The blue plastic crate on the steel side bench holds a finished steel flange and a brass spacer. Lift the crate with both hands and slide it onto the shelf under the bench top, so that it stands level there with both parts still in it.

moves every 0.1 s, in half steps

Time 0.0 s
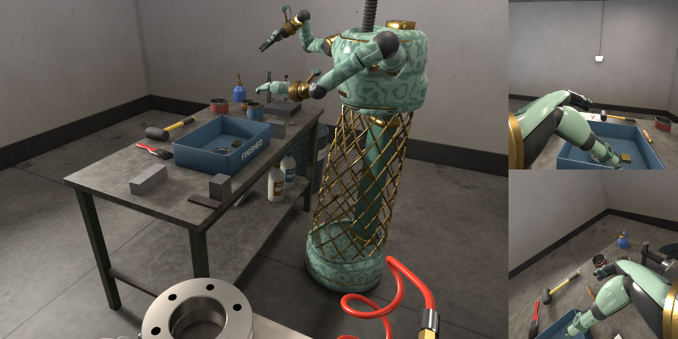C528 R513559649426548453473542587081t513490603i518589604m503590605e570564686 L518582540480553582595531503081t513510603i518411604m503411605e591536496

R504500499 L504500499
R504502499 L504504499
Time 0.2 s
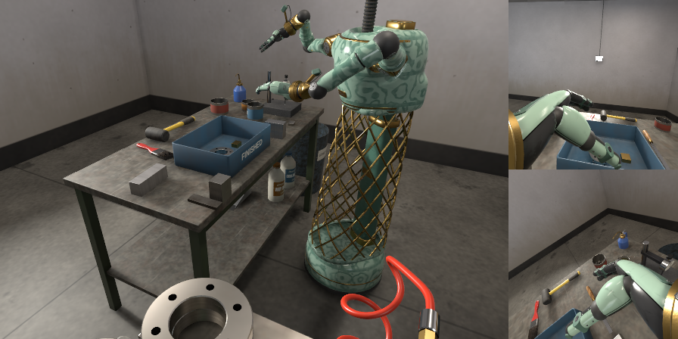C528 R513559649426549453473542587081t513490603i518589604m503590605e570564686 L518582540480554582595531503081t513510603i518411604m503411605e591536496

R503510498e500508500 L502512499e496514501
R502522499e498520501 L502522499e495526504
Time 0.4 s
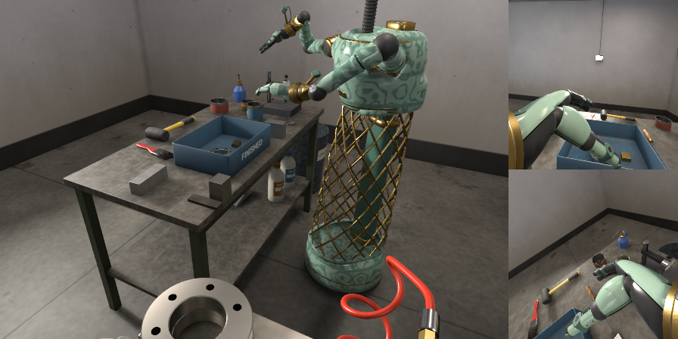C528 R513561649426548453473542587081t513490603i518589604m503590605e570565686 L518584540480554582595531503081t513510603i518411604m503411605e591538496

R502534499e498532501 L503532500e497534502
R504542499e500540500 L503542500e496542501
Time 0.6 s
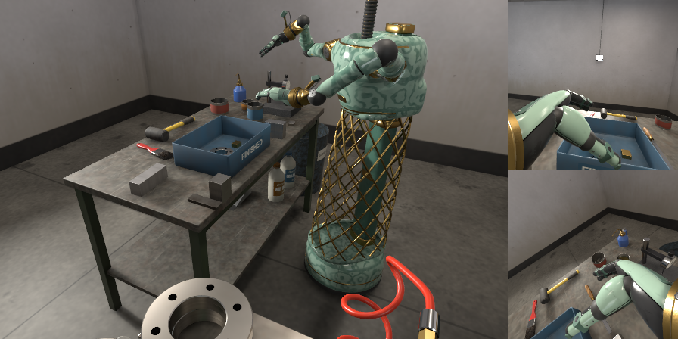C528 R513565649426549453473542587081t513490603i518589604m503590605e570569686 L518589540480554582595531503081t513510603i518411604m503411605e591541496

R504550499e503548500 L504552499e493550501
R503550500e502548499 L504550499e493548501
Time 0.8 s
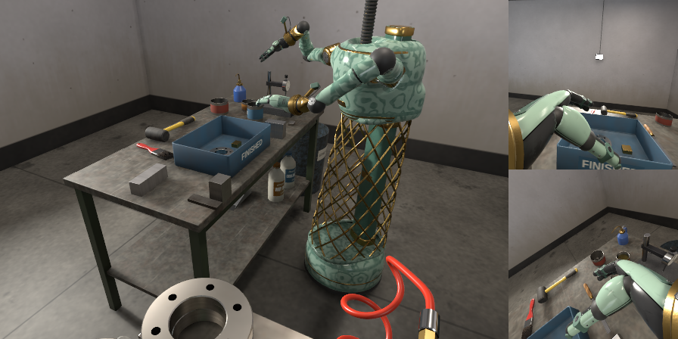C528 R513571649426548453473542587081t513490603i518589604m503590605e570574686 L518595540480553582595531503081t513510603i518411604m503411605e591547496

R503542500e500540500 L502542499e496542501
R504538499e500536500 L502540499e496540501
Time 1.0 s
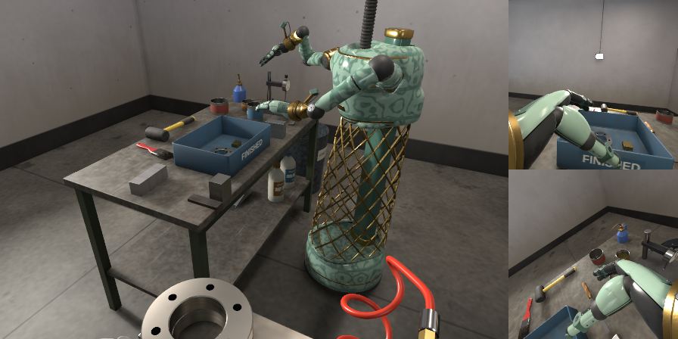C528 R513576649426548453473542587081t513490603i518589604m503590605e570580686 L518599540480553582595531503081t513510603i518411604m503411605e591552495

R503536498e497534500 L504536499e497538502
R502538499e498534501 L504538499e497538502
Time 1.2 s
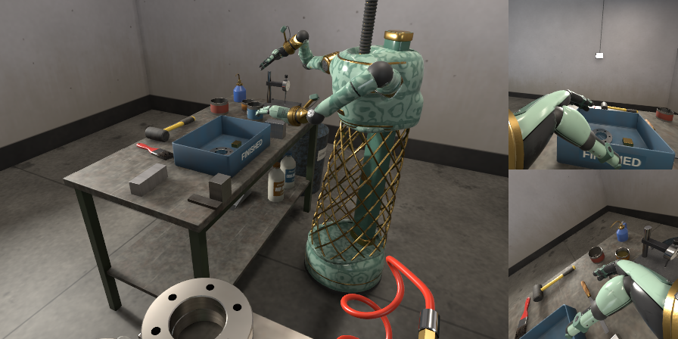C528 R513580649426548453473542587081t513490603i518589604m503590605e570584686 L518603540480553582595531503081t513510603i518411604m503411605e591556495

R503540500e500538500 L503540500e496542501
R504538499e498536501 L503538500e496540501
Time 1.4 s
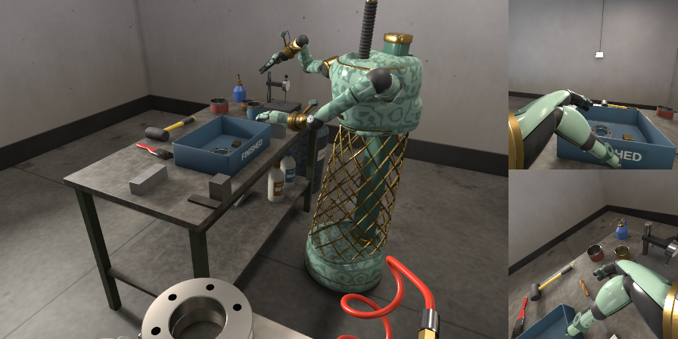C528 R513585649426548453473542587081t513490603i518589604m503590605e570588686 L518608540480553582595531503081t513510603i518411604m503411605e591560495

R504536499e498534501 L503538498e497538502
R503540498e498538501 L503542498e497542502
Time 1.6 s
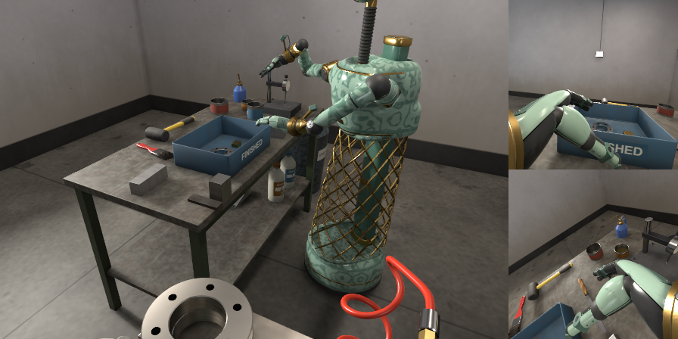C528 R513589649426549453473542587081t513490603i518589604m503590605e570593686 L518613540480554582595531503081t513510603i518411604m503411605e591565496

R502542499e500542500 L503542500e496544501
R503538500e500538500 L503538500e496540501
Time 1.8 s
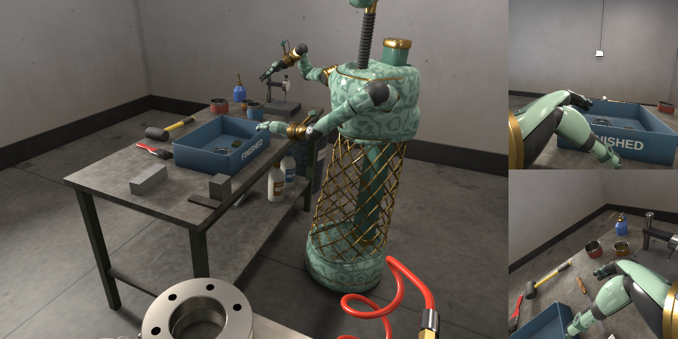C528 R513594649426548453473542587081t513490603i518589604m503590605e570597686 L518617540480553582595531503081t513510603i518411604m503411605e591570495

R503536500e500534500 L503536500e497538502
R504538499e498536501 L503538500e497540502
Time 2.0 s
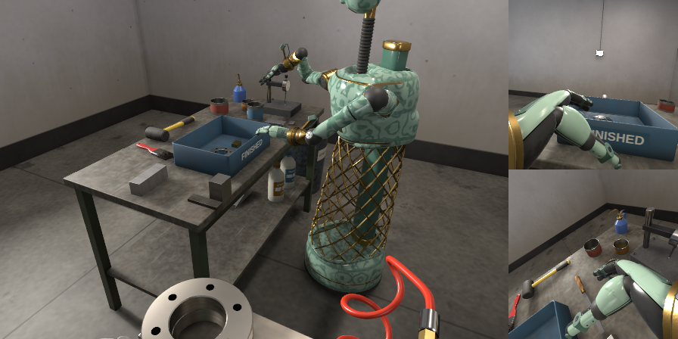C528 R513597649426549453473542587081t513490603i518589604m503590605e570602686 L518620540480553582595531503081t513510603i518411604m503411605e591574496

R503538498e497536500 L502538499e497542502
R502532499e496530501 L503532498e500536503
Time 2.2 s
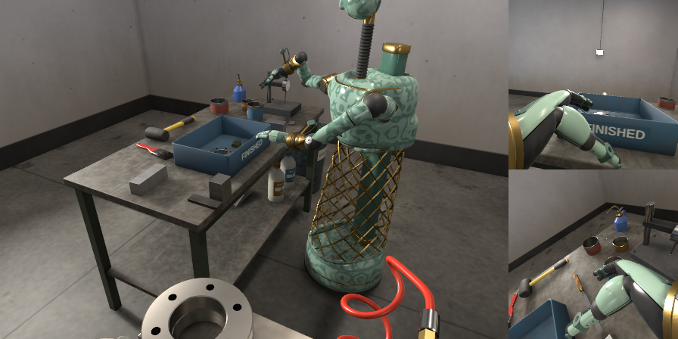C528 R513602649426549453473542587081t513490603i518589604m503590605e570606686 L518626540480554582595531503081t513510603i518411604m503411605e591578496

R503520500e497520500 L503522498e500526503
R504508499 L503510500
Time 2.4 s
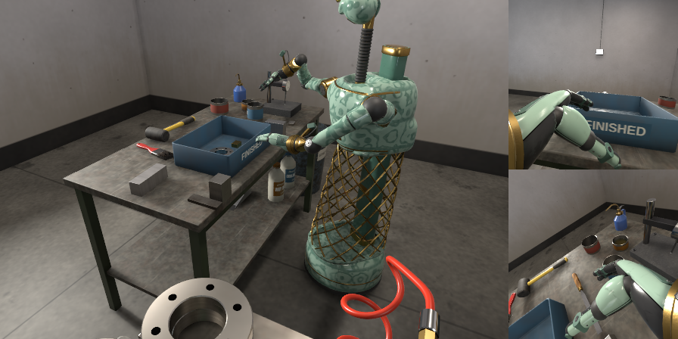C528 R513604649426549453473542587081t513490603i518589604m503590605e570609686 L518627540480554582595531503081t513510603i518411604m503411605e591581496

hold
hold
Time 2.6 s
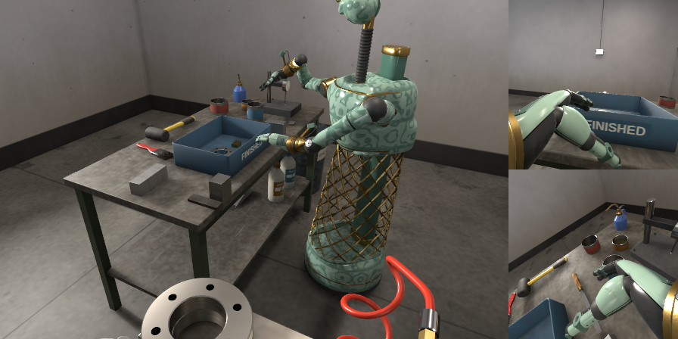C528 R513604649426549453473542587081t513490603i518589604m503590605e570609686 L518627540480554582595531503081t513510603i518411604m503411605e591581496

hold
R492504493504494499500t500502501i500498501m500498500 L496500501494500499500t500498501i500502501m500502500
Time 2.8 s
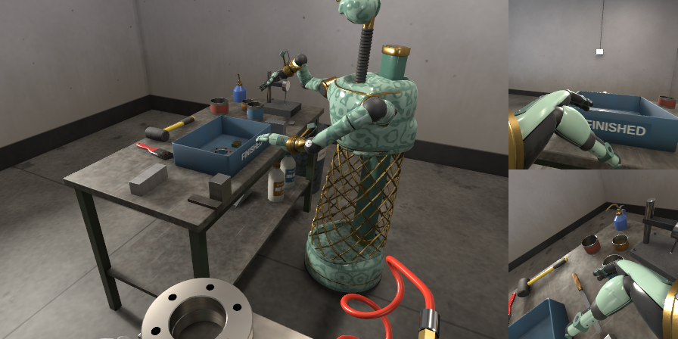C528 R513604649426549453472541587081t513490603i518589604m503590605e570609686 L518628540480554582595531503081t513510603i518411604m503411605e591581496

R479508486509490498500t500510501i500490501m500489500 L488498502489500499500t500490501i500510501m500511500
R468512482513486497500t500511501i500489501m500488500 L481498502483502498500t500489501i500511501m500512500
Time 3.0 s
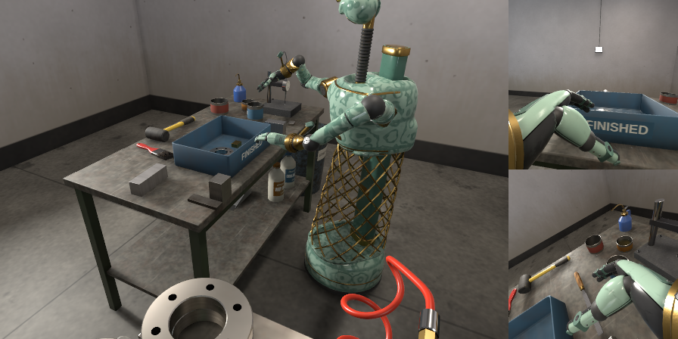C528 R510605647429552452469538587075t513496605i518582606m503583605e569607686 L516627541481558579595530501074t513504605i518418606m503417605e590580497

R461514477517480496500t500513500i500488500m500488500 L478498505478502497500t500487500i500512500m500512500
R452516472520476497500t500506500i500497500m500497500 L475498504472502497500t500494500i500503500m500503500
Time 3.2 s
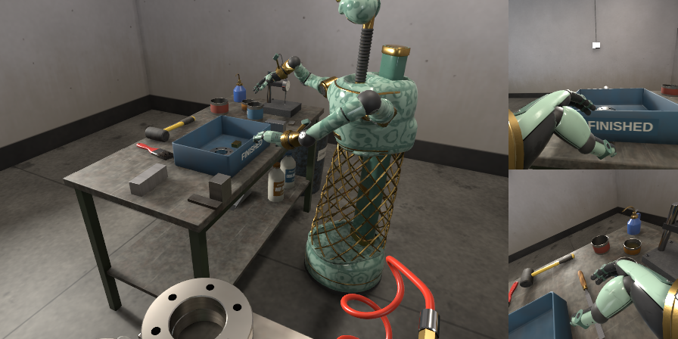C528 R505607644434556450462532587061t513503605i518576605m503577605e568604686 L513627541482566573596529497061t513497605i518424605m503424605e588577500

R447516468522474498500t500511500i500494500m500496500 L474498506470502498500t500489500i500506500m500504500
R444516468522474498500t500504500i500497500m500497500 L473496504469502499500t500496500i500503500m500503500
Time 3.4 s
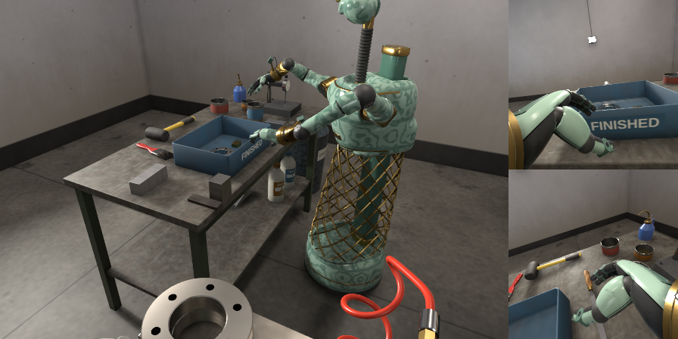C528 R498609641440561449454526585055t513507605i518574606m503576605e566599685 L510628541484574565596527493055t513493605i518426606m503425605e585574504

R444516468520474499500i500496500m500495500e468462482 L473496504467504501500i500504500m500505500
R445518470520476499500t500507500i500496500m500497500e464470477 L475496504466504502500t500492500i500505500
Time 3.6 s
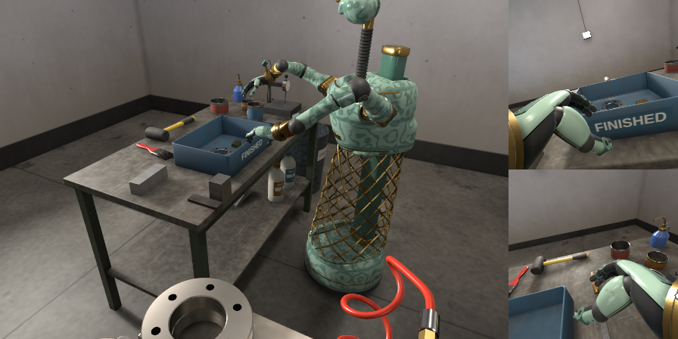C528 R492612638446566448446520582051t513508605i518572606m503573605e563594684 L506627542485582555596526488051t513492605i518428606m504427605e582571509

R445518470520476499500t501521497i500487499m500493499e463466473 L477496503465504505500t501478497i500513499m500507499
R446514471518478501500t500505500i500497500m500498500 L478496502465506505500t500495500i500503500m500502500
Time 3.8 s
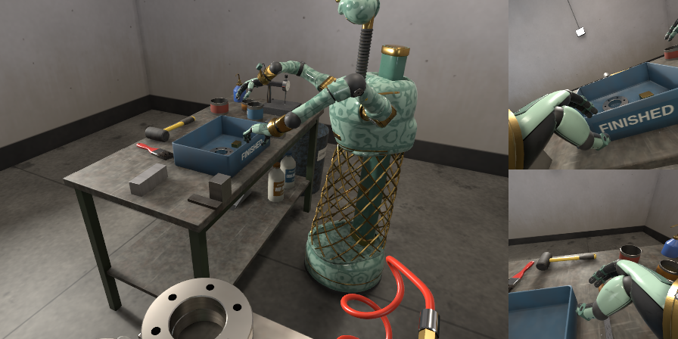C528 R486614634451570449439514578035t513520604i518565605m503569605e559591681 L503627542484589544595526483034t513480604i518436605m504431605e579568514

R449516471517478499500t500493500i500503500 L478496502467506503500t500508500i500496500
R450516473516480500500 L477496500468506505500i500493500m500498500
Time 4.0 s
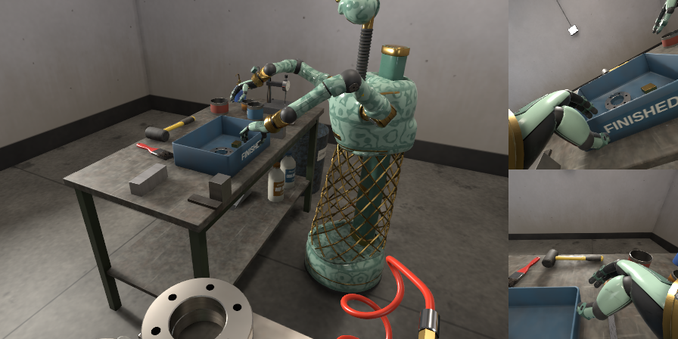C528 R480616631455574450433510574043t513514604i518568606m503570605e555587677 L500627541484593532594524477043t513486605i518432606m504430605e577566520

R452514475515480503500m500501500 L479494499468508508500
R453514476515480503500 L480494501468508508500m500499500
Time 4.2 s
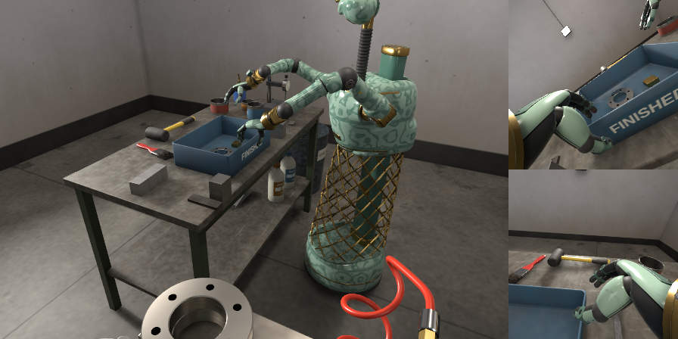C528 R474618629459577451428505569048t513509604i518570605m503570605e551585674 L498626541482596521593523471049t513491604i518430605m503430605e576566524

R454514475514482502500 L482494499468506508500
R457514475514484502500 L480494498468508508500
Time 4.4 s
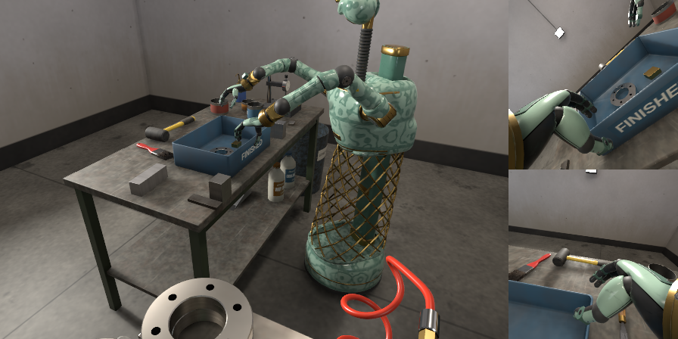C528 R469620626462579453423501564049t513509604i518570605m503570605e548584670 L495626541480598509591522466050t513492604i518429605m503429605e574565529

R459516477514484502500 L479496496468508508500
R461518477512484503500 L481498495469508509500
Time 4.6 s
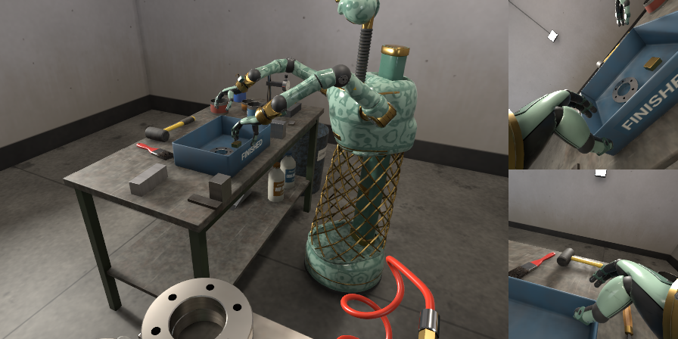C528 R464622624465582455419498559049t513509604i518570605m503570605e544583665 L492625540477597498589520460050t513492604i518429605m503429605e573565533

R467516481510486503500 L484498492469508509500
R476514483510488503500 L488502492473508508500
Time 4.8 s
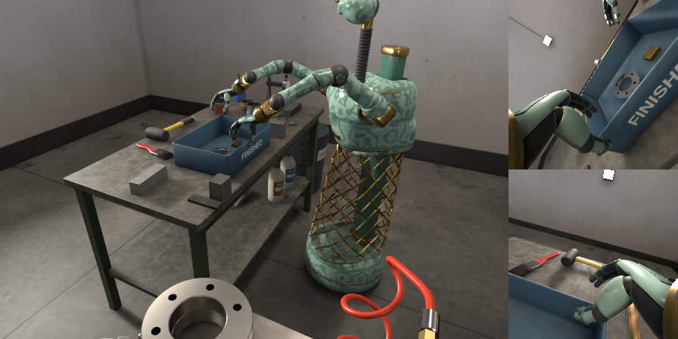C528 R460624622466583456416495555049t513509604i518570605m503570605e542583661 L490625539474596487587518455050t513492604i518429605m503429605e572566536

R484514487508490504500 L490504490478506507500
R493512491504492502500 L495506491484506505500
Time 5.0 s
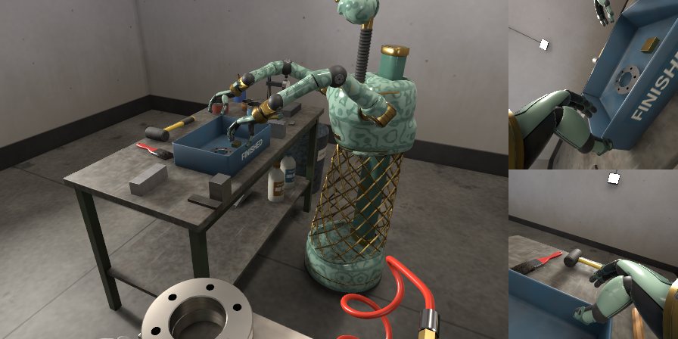C528 R458626621467584457415493551049t513509604i518570605m503570605e540584659 L488626538471594481586516451050t513492604i518429605m503429605e571567537

R498508494503494500500 L498506491490504503500
hold
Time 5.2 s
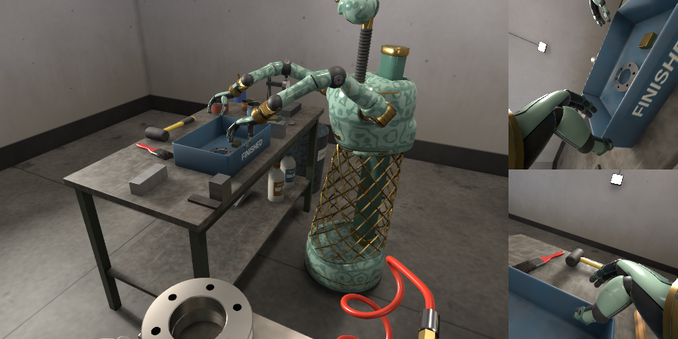C528 R458626620468585457413493550049t513509604i518570605m503570605e540584658 L488626537470593478585515450050t513492604i518429605m503429605e570567537

L505502496498500501500
hold
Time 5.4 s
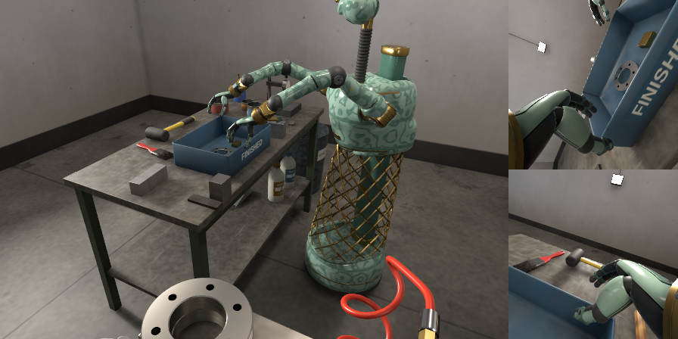C528 R458626620468585457413493550049t513509604i518570605m503570605e540584658 L488626537470593478585515450050t513492604i518429605m503429605e570567537

L504500499
R504500499
hold
R506500498 L506500498
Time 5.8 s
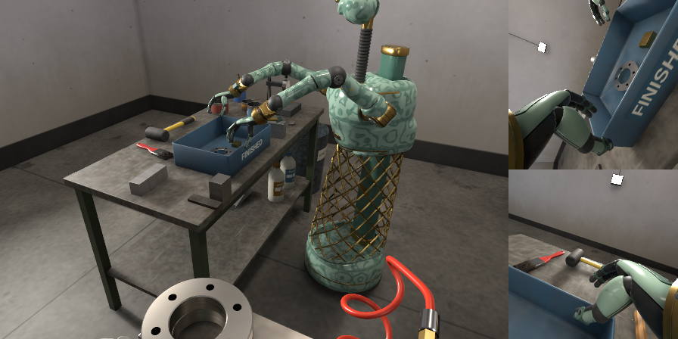C528 R458626620468584457414493550049t513509604i518570605m503570605e540584658 L488626537470593478585515450050t513492604i518429605m503429605e570567537

R509500498 L509500498
hold
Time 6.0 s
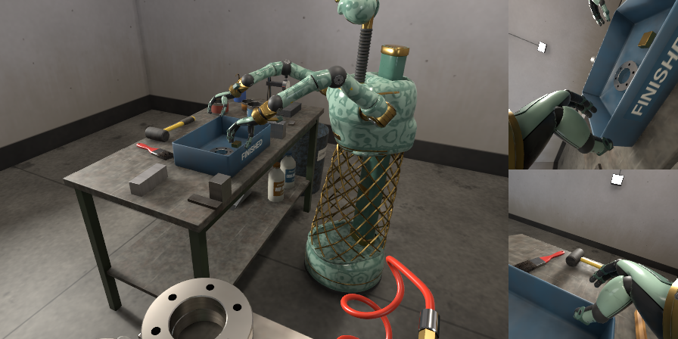C528 R458626620468584457413492550049t513509604i518570605m503570605e540584659 L488626537470593478585515450050t513492604i518429605m503429605e571567536

hold
hold
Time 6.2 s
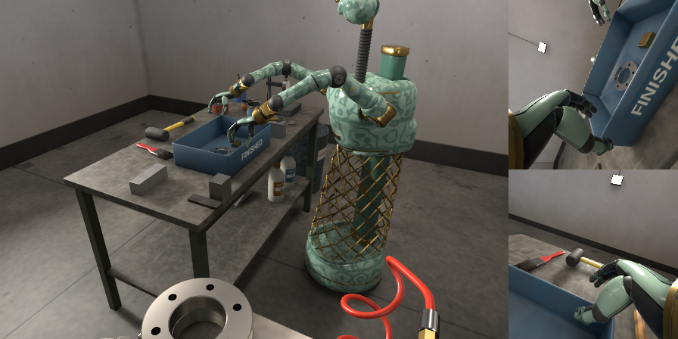C528 R458626620468584457414492550049t513509604i518570605m503570605e540584659 L488626537470593478585516450050t513492604i518429605m503429605e571567536

R499516496t500506500i500495500m500495500 L499518498t500494500i500505500m500505500
R497534492 L495536497
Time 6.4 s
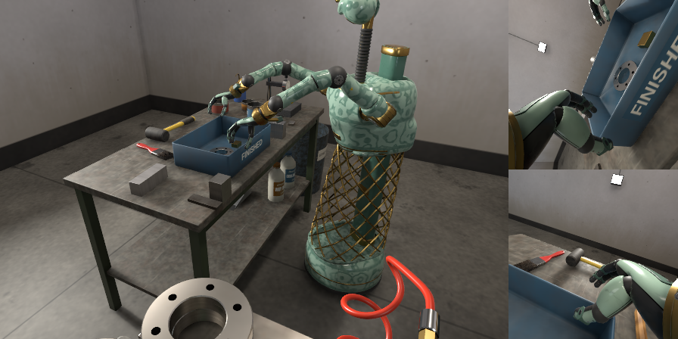C528 R458628620468584457414493550048t513509604i518570605m503570605e539585658 L488628537470593478585516450048t513491604i518430605m503430605e570568536

R494546489501502502500t500506500m500495500 L491548495i500505500m500505500
R494550489t500504500i500495500m500495500 L491552495t500496500i500505500m500505500
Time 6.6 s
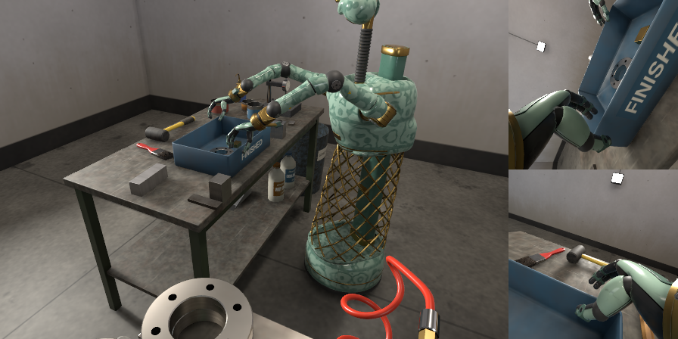C528 R457633619468585458414492550040t513514604i518566605m503566605e538587656 L486633536470593478585515450040t513487604i518434605m504434605e568571535

R497544490500500500500t500504500i500495500m500495500 L493546495t500496500i500505500m500505500
R498536491t500504500i500495500m500495500 L499536496i500505500m500505500
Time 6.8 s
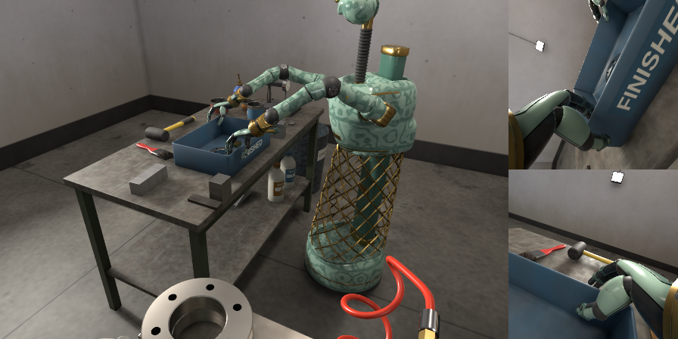C528 R456638618468585458414492550034t513516604i518563606m504563605e536589655 L485638536470593478585515450035t513485605i518437605m504437605e566575533

R501520494t500504500i500494500m500495500 L503520498t500496500i500505500m500505500
Rt500504500i500494500m500495500 L504504499501502502500t500496500i500505500m500505500
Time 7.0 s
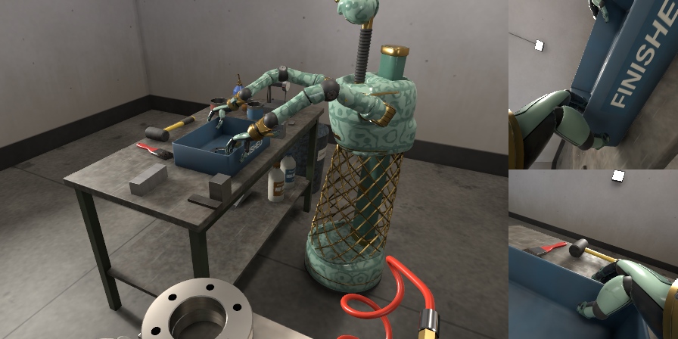C528 R455641617468585458414492550029t513518604i518560606m504560605e536590654 L484641535470593478585515450031t513483605i518440605m504440605e565577532

R506498501t500504500i500494500m500495500 Lt500496500i500505500m500505500
Rt500504500i500494500m500495500 L506500498500500500500t499496500i500505500m500505500
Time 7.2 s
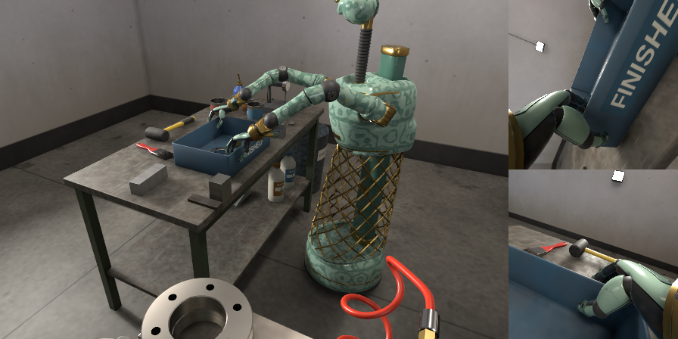C528 R455641617468585458414492550025t513520604i518557606m504558605e536590654 L484641536469593478585516449026t513481605i518442605m504442605e565577532

Rt500504500i500494500m500495500 Lt499496500i500505500m500505500
Rt500504500i500494500m500495500 Lt500495500i500505500m500505500
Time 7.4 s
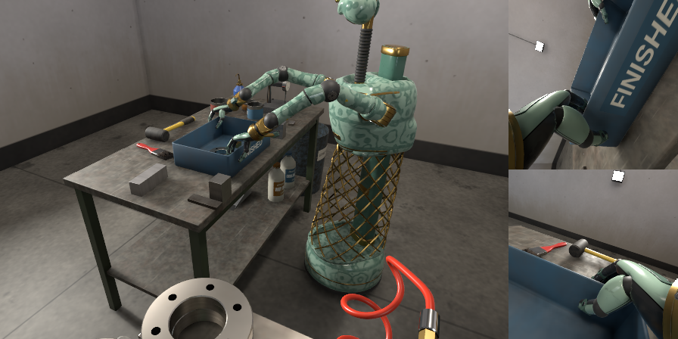C528 R455641618468585458414492550018t513522605i518552606m504554605e536590654 L484641535470593478585516449020t513478605i518446605m504446605e565577532

Rt499504500i500494500m500495500 Lt500495500i500505500m500505500
Rt499505500i500494500m500495500 L504500499t500495500i500505500m500505500
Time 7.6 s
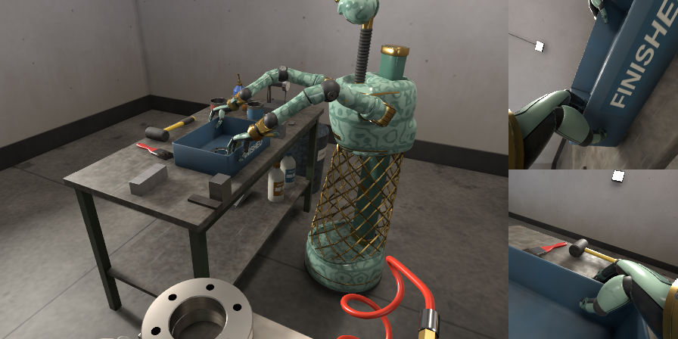C528 R455641618468585458414492550013t513525605i518549606m504551605e536590654 L484641535470593478585516449014t513475605i518449605m504449605e565577532

Rt500505500i500493500m500495500 Lt500495500i500505500m500505500
Rt500505500m500495500 Lt500495500i500505500m500505500
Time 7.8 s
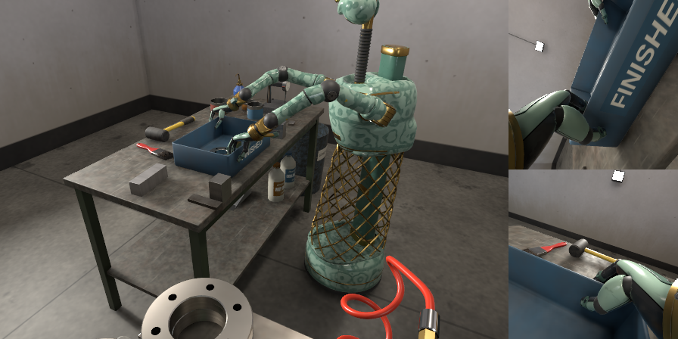C528 R455641618468585458414492550007t513528605i518547606m504548605e536590654 L484641535470593478585516449008t513473605i518452606m504452605e565577532

Rt500505500i500498499m500495500 Lt500495500i500506500m500505500
Rt500505500m500499500 Lt500495500i500505500m500505500
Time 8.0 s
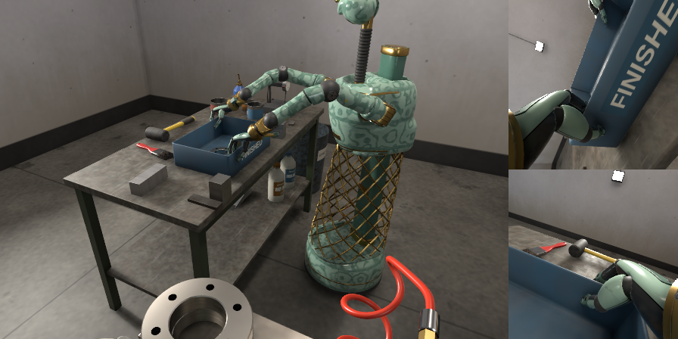C528 R455641618468585458414492550003t513530605i518545606m504546606e536590654 L484641536470593478585516449003t513470605i518454606m504455606e565577532

Rt500501500i500497499m500498499 Lt501493498i500505498m500502499
Rt502515494i499486495m500494496 Lt502478490i499514492m500507495
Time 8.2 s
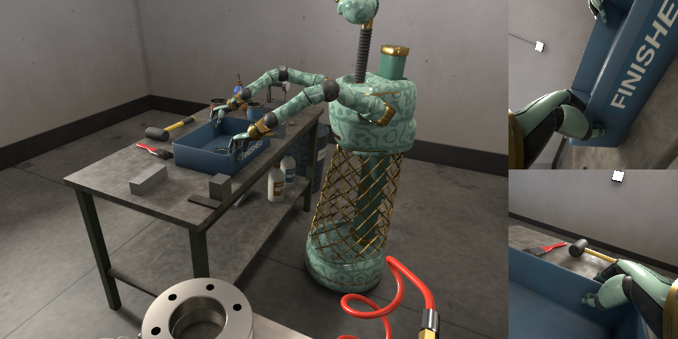C528 R455641618468585458414492550003t513531605i518546606m503546606e536590654 L484641536470593478585516449002t513470605i518456606m503455606e565577532

Rt504527485i497477489m501488493 Lt505466480i498522486m501511492
Rt505536477i496471483m501485491 Lt505464477i497523485m501513492
